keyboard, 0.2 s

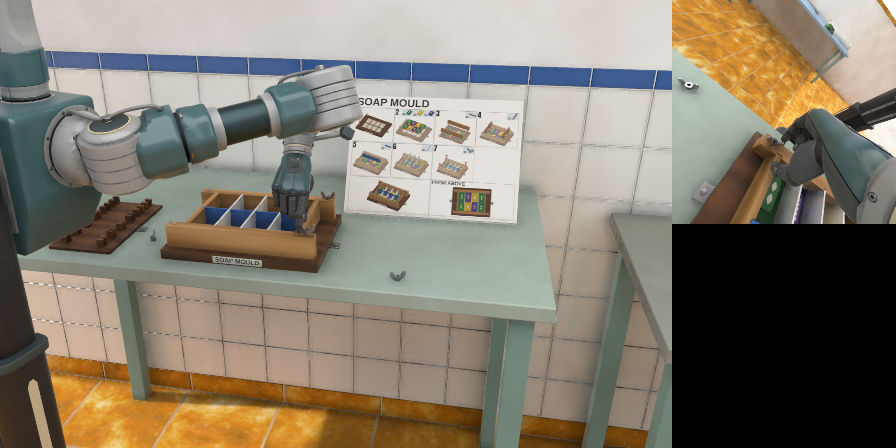R -77 572 1266, -1 100 1, -12 1 -99, 21, tips 15 23 124, 15 73 125, 6 44 71, -10 41 64, -22 39 57. Base. Camera 669, 0 42 91, 100 1 0

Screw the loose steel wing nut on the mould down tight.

> a2 f1 w23 q5 x1 middle 0 0 1 ring 0 0 1 little 1 0 1
